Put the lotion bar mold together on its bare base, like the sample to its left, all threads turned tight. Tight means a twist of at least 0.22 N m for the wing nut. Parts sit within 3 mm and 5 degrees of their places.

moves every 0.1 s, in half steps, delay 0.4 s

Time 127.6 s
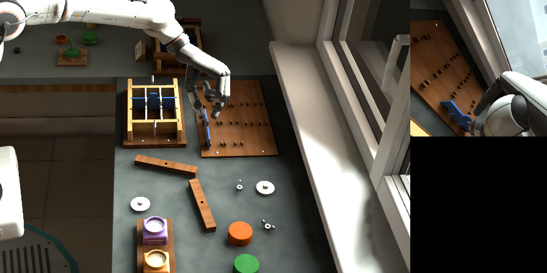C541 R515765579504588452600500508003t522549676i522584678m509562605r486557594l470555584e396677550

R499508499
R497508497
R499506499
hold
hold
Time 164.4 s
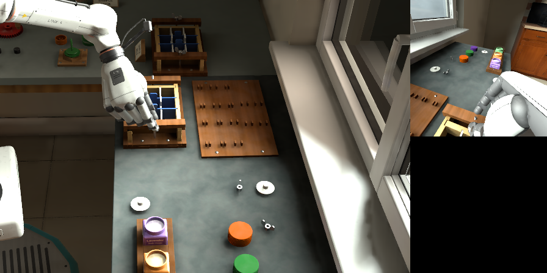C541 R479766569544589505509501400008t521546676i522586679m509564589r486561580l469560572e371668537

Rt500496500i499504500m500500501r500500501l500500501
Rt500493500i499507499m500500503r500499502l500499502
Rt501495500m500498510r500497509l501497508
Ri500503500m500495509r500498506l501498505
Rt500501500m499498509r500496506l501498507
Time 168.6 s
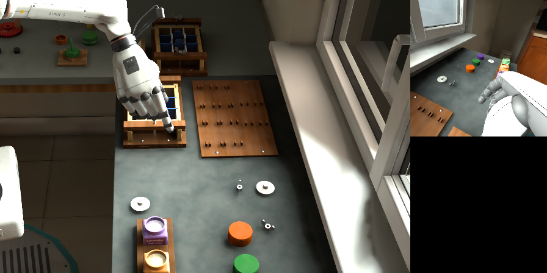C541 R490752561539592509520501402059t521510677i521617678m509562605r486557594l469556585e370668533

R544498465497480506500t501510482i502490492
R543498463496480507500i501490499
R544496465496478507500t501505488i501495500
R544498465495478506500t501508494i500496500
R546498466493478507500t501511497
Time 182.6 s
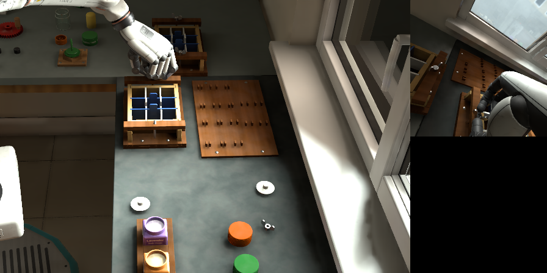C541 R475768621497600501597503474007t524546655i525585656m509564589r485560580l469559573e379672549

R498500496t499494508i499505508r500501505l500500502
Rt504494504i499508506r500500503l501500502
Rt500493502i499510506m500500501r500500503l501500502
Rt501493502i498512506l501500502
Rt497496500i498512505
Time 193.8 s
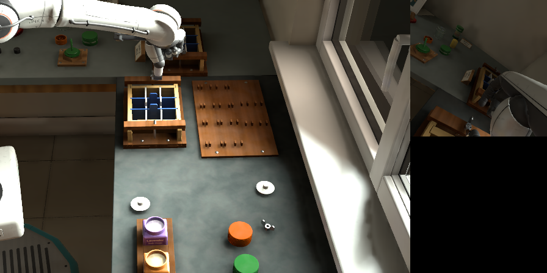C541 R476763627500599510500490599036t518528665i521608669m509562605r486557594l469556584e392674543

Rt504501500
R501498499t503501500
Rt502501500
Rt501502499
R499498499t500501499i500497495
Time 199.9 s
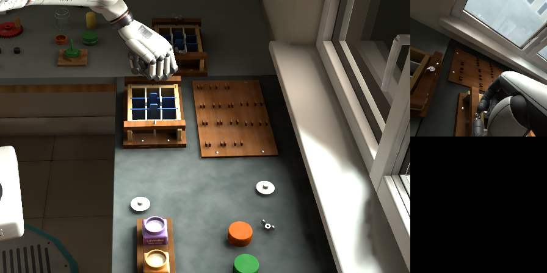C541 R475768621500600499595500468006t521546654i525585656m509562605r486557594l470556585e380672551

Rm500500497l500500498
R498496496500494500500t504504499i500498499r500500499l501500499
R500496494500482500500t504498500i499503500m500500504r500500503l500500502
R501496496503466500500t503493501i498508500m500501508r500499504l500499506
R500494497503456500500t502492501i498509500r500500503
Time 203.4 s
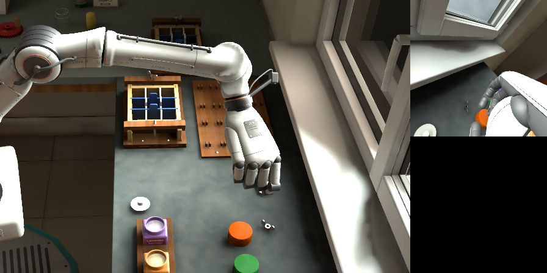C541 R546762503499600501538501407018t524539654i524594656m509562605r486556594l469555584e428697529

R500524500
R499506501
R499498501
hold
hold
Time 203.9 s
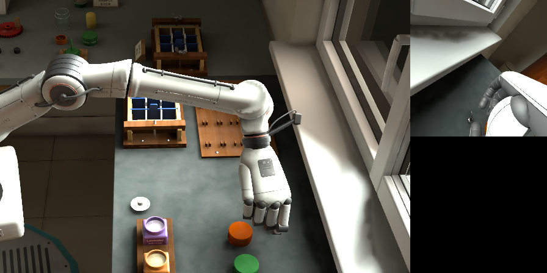C541 R551779495499600501526501403018t524539654i524594656m509562605r486556594l469555584e435705527

hold
hold
hold
R497496503
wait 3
R499502499
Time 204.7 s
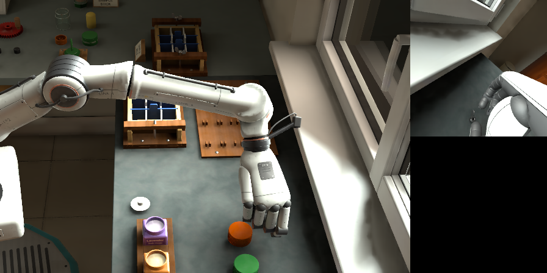C541 R551779495500600500526500403018t524539654i524594656m509562605r486556594l469555584e434705527

R499510499
R497518500
R497518500
R499516501
R500512500
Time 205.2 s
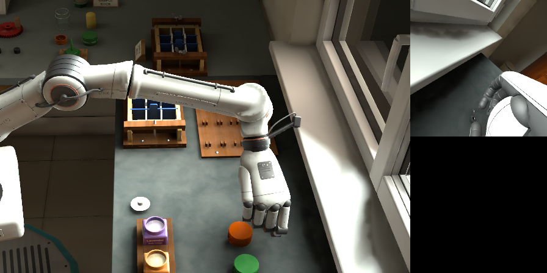C541 R551780495500600500526500403018t524539654i524594656m509562605r486556594l469555584e435705527

R499510501
R497506500
R497504500
R499502499
R499502499
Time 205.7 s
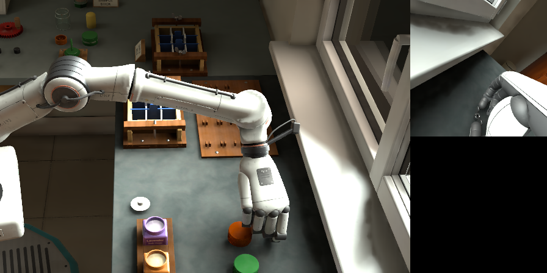C541 R551785495500600500526500403018t524539654i524594656m509562605r486556594l469555584e435706527

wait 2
R499500501t500501500i500499501
Rt500504500i500496501
hold
Rt500504500i500495500
Ri500495500
Rt500502500i500495500
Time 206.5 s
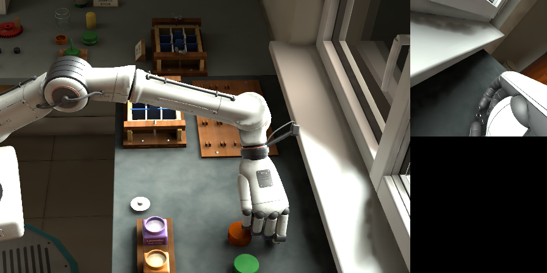C541 R551786495500600500526500403017t524539654i524594656m509562605r486556594l469555584e435706527

Rt500502500i500495500
Rt500503500i500495500
Rt500503500i500496500
Rt500504500i500496501
Rt500504500i500496501
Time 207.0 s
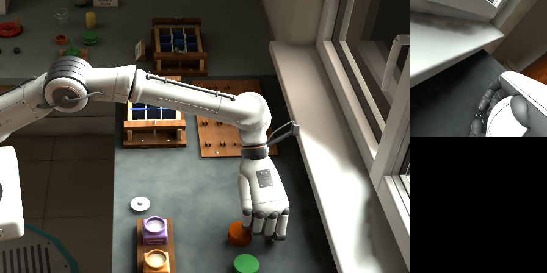C541 R551786495500600500526500403008t524545655i525586656m509562605r486556594l469555584e435706527

R497502500t500504500i500496501
Rt500500499i500499499m500500499r500501499
Rt501502498i501498498m500500496r500501497l501501497
Rt501503498i501497498m500499495r500500496l501501496
Rt501505498i501496499m500500495r500500496
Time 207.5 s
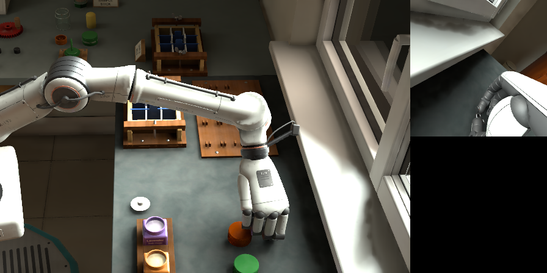C541 R551786495500600500526500403001t524549655i526581657m509562605r486556594l469555584e435706527

Rm500500495r500500496l501501496
Rm500500495r500500496
R499502501i500497499m500500496r500501496l501501497
Rm500500496r500501496l500501497
Rm500500496r500501496l500501497
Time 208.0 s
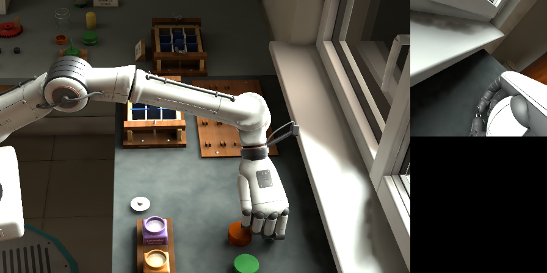C541 R551786495500600500526500403001t524549654i526580656m509561600r486557590l470556581e435706527

R497498500m500500496r500501496l500501497
R497488500
R499474501m500501497r500501497l500501497
R496448504
R488430510500498500500m500502498r499502498
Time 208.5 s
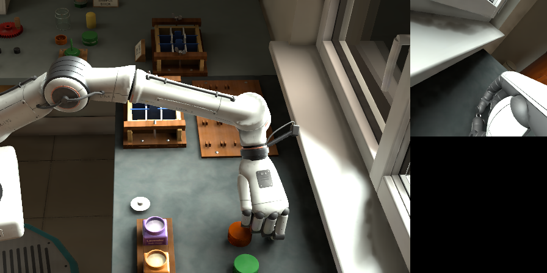C541 R551786495500600500526500403000t524549654i526580655m509562593r486558583l469558575e435706527

R472418526499496499500
R453420547500492500500
R434440567500490500500
R421470577500490500500
R415490587500488503500
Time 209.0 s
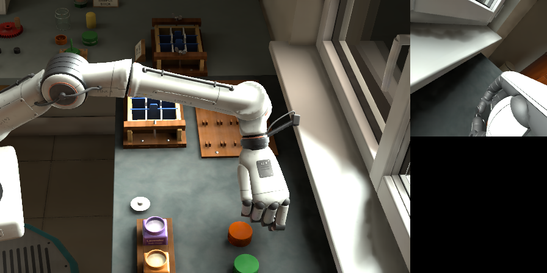C541 R548772498500600500527500404002t525549654i526580656m509564589r486560580l469560572e431700529

R413496589500488503500
R413498589501488501500
R413500589501486501500
R413500586500486503500
R413500586502488504500
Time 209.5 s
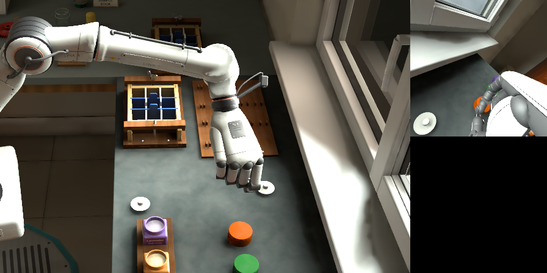C541 R530764516501600499536499407002t525549654i526580656m509564589r485560580l469560572e409681535

R415500587503488503500
R415500587503486503500
R415500587502488504500
R415500587502490504500
R424500577501492501500
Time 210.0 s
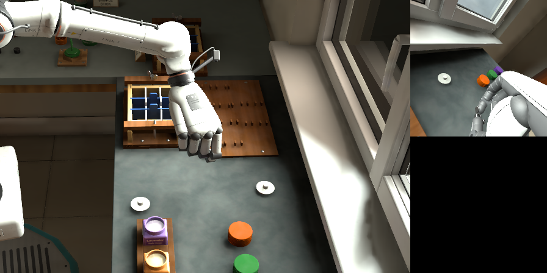C541 R507764540501600499547499412002t525549654i526580656m509564589r485560580l469560572e389672538

R435500565501494501500
R450502549502494504500
R466504533
R482502519
hold
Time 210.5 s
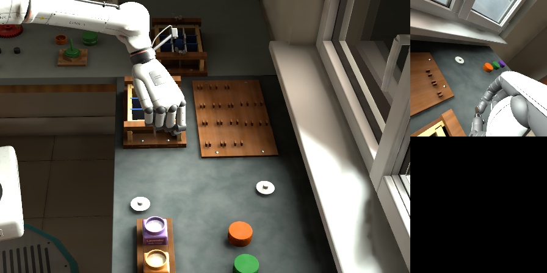C541 R483764564502600499556498417002t525549654i526580656m509564589r485560580l469560572e376669537

hold
hold
hold
hold
hold
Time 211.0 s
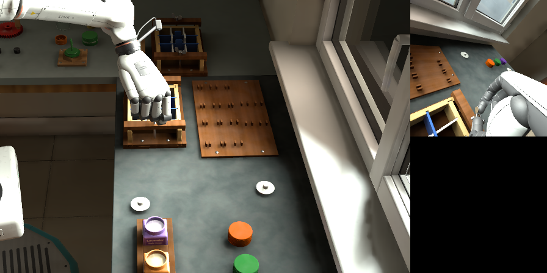C541 R479765569500600499557499418002t525549654i526580656m509564589r485560580l469560572e375669537

R500500497
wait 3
R500500500503500500500
R501500499506500503500
R503500497507500504500
R501500499
R500502500501500501500
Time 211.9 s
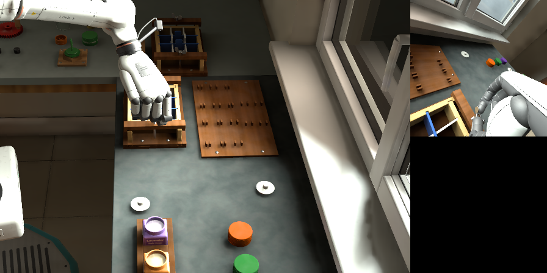C541 R479765569500600500557500418002t525549654i526580656m509564589r485560580l469560572e375669537

R499502499
R499504499
R499504499
R499506499
R499506499
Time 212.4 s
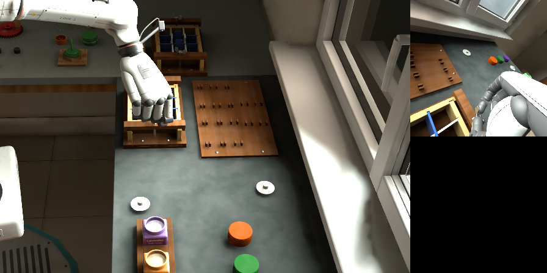C541 R479766569498600503557504418002t525549654i526580656m509564589r485560580l469560572e375669537

R499506499
R499504499
hold
R499500499t501504499i501495498r500501499
R499500499
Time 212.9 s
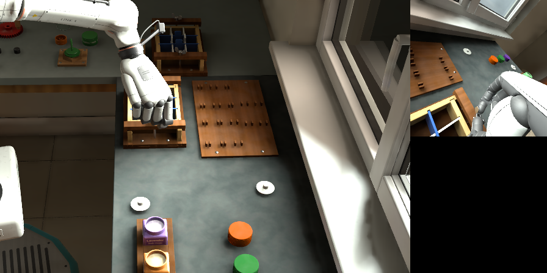C541 R479767569498600503557504418002t525549654i526580656m509564589r485560580l469560572e375669538

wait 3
Rt500502500i500497499
R500500500t500501500i500499500
Rt500499500i500501500
Rt500498500i500502500
Rt500498500i500502500
Rt500497500i500503500
Rt500493500i499509500m500499505r500499502l501498503
Rt499488500i498513500m500499508r500498505l500498505
Rt498485505i497517502m500499508r500497510l501497509
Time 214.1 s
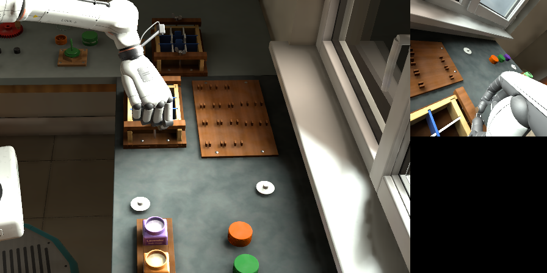C541 R479768569498600504557504418005t524547655i526582656m509564589r486561579l469560572e376669538

Rt496484513i497517512m500500509r500500507
Rt497490512i498511511m500500508r500499504l501500504
Rt498496506i499505508m499499507r500500503l501500502
Rt500499502i500501503r500500503l500500503
Rm500500502r500500503
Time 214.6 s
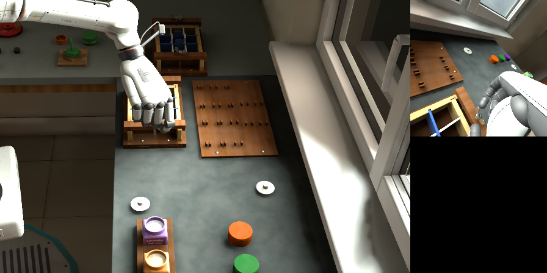C541 R479768569498600503557504418035t522528664i522605664m509562600r486558588l469556581e376669538

Rr500500503l500500502
Rr500499502l501499501
R500496497
R500490497
R499484499i499500499
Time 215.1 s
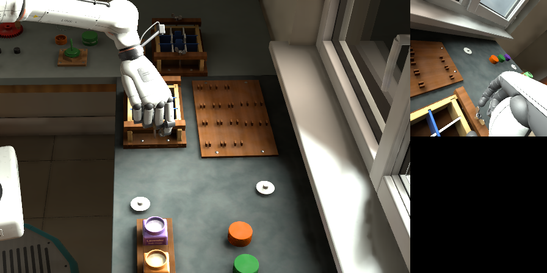C541 R479768569498600503557504418038t521525668i522608670m509562606r486558593l469556584e376669538

R500480500
R500478500500498500500
R500478497500492500500
R500482494499482499500
R500486492497470497500
R501488490496460496500
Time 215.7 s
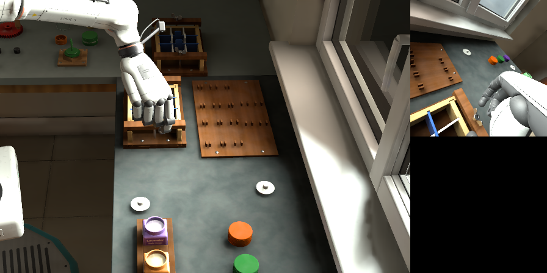C541 R479765569498600504557504418038t521525668i521608669m509562606r486557593l470555585e375669537

R504486490497452494500
R505486491497448494500
R507486490498446493500
R508488491500442492500
R511492494500442492500
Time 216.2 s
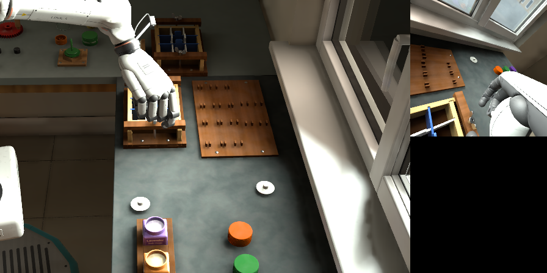C541 R480760568499600500580501440038t521525668i521608669m509562606r486557593l470555585e366668531

R514496497500446492500
R514496500501450493500
R513498501501454493500
R513502504501462493500
R511508503503472494500
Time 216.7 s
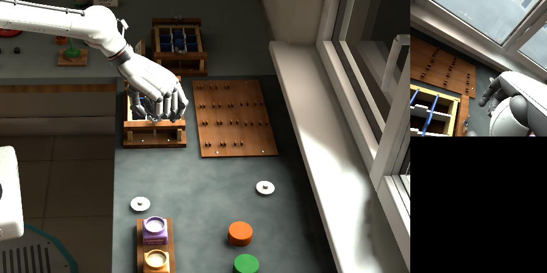C541 R483758566504600499599496485038t521525668i521608669m509562606r486557593l470555585e356668526

R507514501503484497500
R501516499
R499516499
R500512500
hold
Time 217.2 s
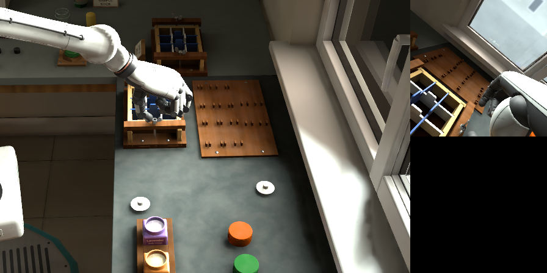C541 R487760567509600502597491521038t521525668i521608669m509562606r486557593l470555585e355668527

hold
hold
R488498513
R481498529
R488498539
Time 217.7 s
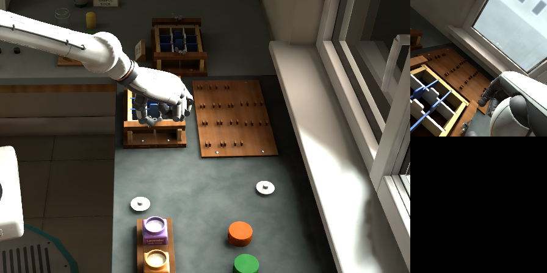C541 R487763567509600502597490521038t521525668i521608669m509562606r486557593l470555585e356668527

R502500538
R519500532t503499500
R530500523
R537500510
R537500493
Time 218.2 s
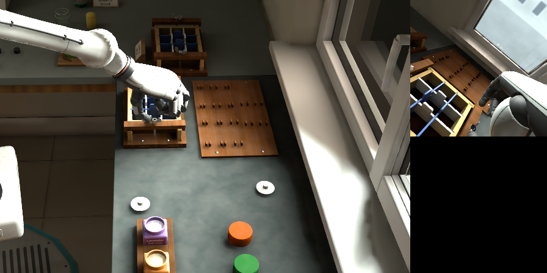C541 R485763573510600502597490521038t519525668i521608669m509562606r486557593l470555585e357668527

R532498478t500502499
R525498465
R509500462
R495500459t496502499
R478502462t495501500
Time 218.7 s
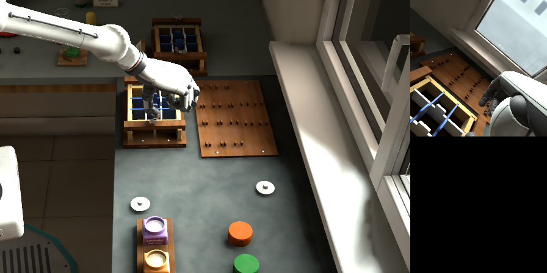C541 R493763577509600502597491521040t523523668i521608669m509562606r486557593l470555585e365667530

R465504473
R460502490t497497501
R459500505t499496501
R465500519t500495501
R475498532500500500500t501496501
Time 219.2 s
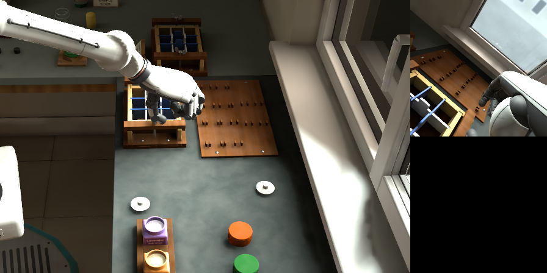C541 R492763567509600503597490521035t521528667i521608669m509562606r486557593l470555585e361667528

R493498537t502496501
R507498539t503498500
R522500532t504500500
R532500522t504501500
R537500507t503502500
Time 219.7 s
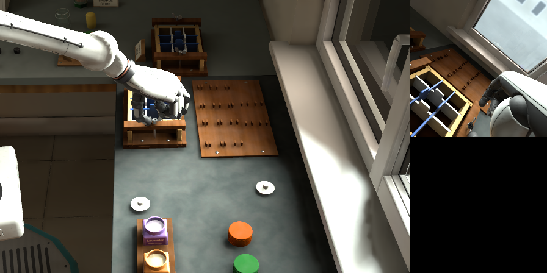C541 R484763572510599502597490521040t518524668i521608669m509562606r486557593l470555585e356668526

R537500491t502503499
R530498474
R522498465t499503499
R506498462
R492500459t496502499
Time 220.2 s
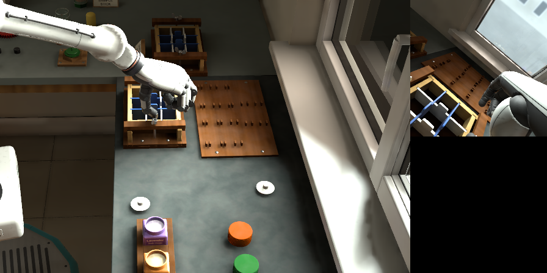C541 R492763578509600502597491521041t523522668i521608669m509562606r486557593l470555585e365667530

R476502464t495500500
R464504474t495498500
R459502491t497496501
R459500508t499496501
R467500524t500496501
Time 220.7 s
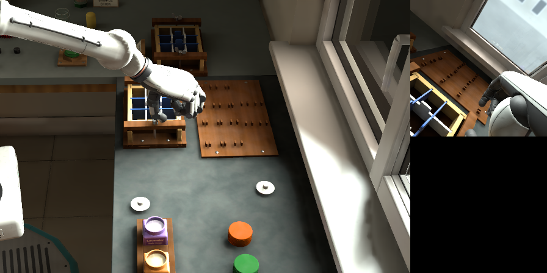C541 R494763569509600503597490521035t524528667i521608669m509562606r486557593l470555585e362667529

R478500532t501497500
R495500537t502497500
R508498538t504498500
R523498530
R533500520t504500500
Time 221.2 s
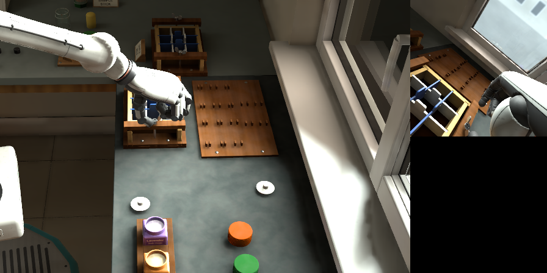C541 R485763571510599503597490521039t518525667i521608669m509562606r486557593l470555585e355668526

R538500503t503502500
R536500488
R529498475t500504499
R520498464
R503498459t497503499
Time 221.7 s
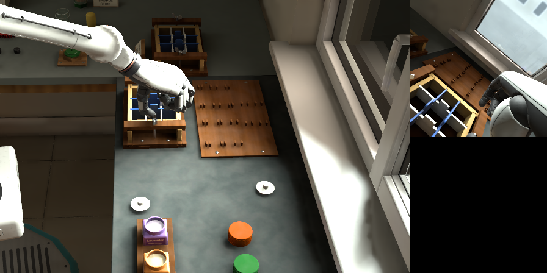C541 R490763578509600502597491521042t522522668i521608669m509562606r486557593l470555585e363667529

R489500459t496502499
R474502467t495500500
R463504478t496498500
R459502494t497497501
R461500510t499496501
